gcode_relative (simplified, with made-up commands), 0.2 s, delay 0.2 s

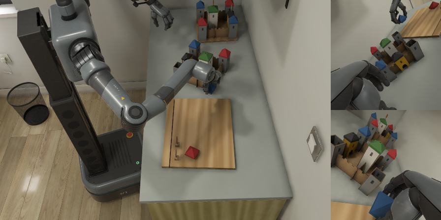R 575 -258 142, -1 0 -100, 74 67 0, 44, tips 17 15 124, 26 76 125, 6 76 125, -13 42 57. L 488 231 192, 1 0 -100, -67 74 0, 45, tips 17 -16 123, 26 -78 124, 6 -78 124, -15 -78 121. Base. Camera 155 -1202 1232, 13 63 -77, 95 -29 -8

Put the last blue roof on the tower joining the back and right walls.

T1 G91 G1 X16.1 Y35.5 Z3.6 A0.2 B-0.3 C-0.6 S29.7
T2 G91 G1 X0.0 Y0.0 Z0.0 A0.0 B0.0 C0.0 S45.6
